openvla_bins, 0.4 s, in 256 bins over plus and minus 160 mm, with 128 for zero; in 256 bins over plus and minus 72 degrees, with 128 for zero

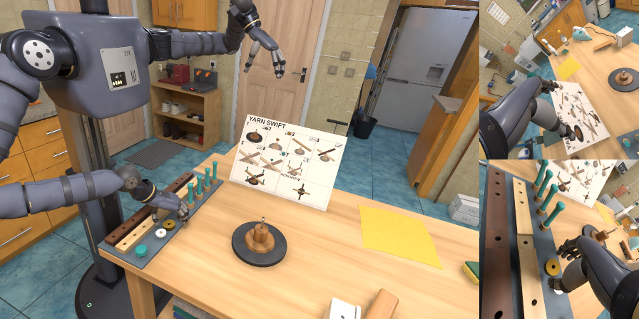R -232 196 841, -9 86 50, 89 -16 43, 54, tips 15 12 124, 21 81 125, 4 82 125, -12 82 122, -27 84 109. L 78 -297 874, -9 86 50, -91 -27 30, 96, tips 15 12 123, 21 -106 124, 4 -106 125, -13 -107 122, -28 -104 102. Base. Camera 648, 8 -86 -50

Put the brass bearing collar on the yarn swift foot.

127 139 134 128 128 128 121 128 133 128 128 124 128 128 124 128 128 124 128 128 124 128 128 128 128 128 128 128 255 128 128 128 128 128 128 128 128 128 128 128 128 128 128 128 128 128 128
